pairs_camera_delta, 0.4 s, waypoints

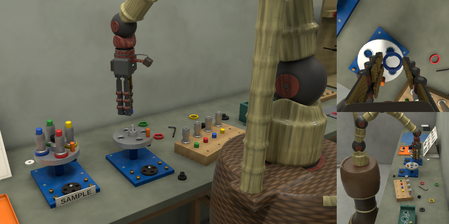R -143 -18 1185, -1 93 38, 23 -37 90, 40. Base. Camera 618, 1 -93 -37

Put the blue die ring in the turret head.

position x=-15 y=+51 z=-49 rotation rx=-0.4 ry=-5.7 rz=-2.2 grip=-9 | base forward=+0 left=+0 turn_left=+0.0
